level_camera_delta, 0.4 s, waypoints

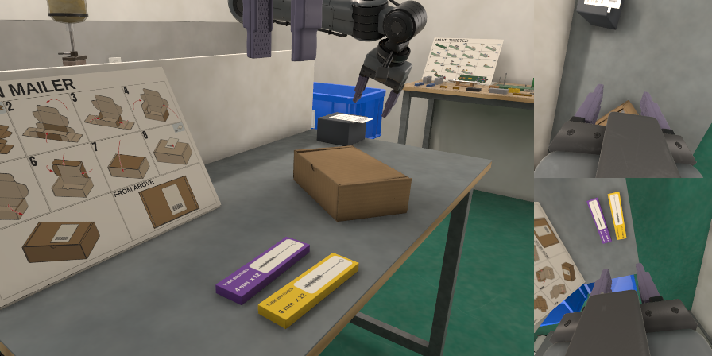R 14 22 444, 1 100 0, 76 0 -65, 46. L 253 178 1025, -13 87 47, 81 36 -46, 68. Base. Camera 1099, 0 34 94, 100 -1 0

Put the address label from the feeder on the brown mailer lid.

R500500500500500500500 L563496650521516517500 B500500500
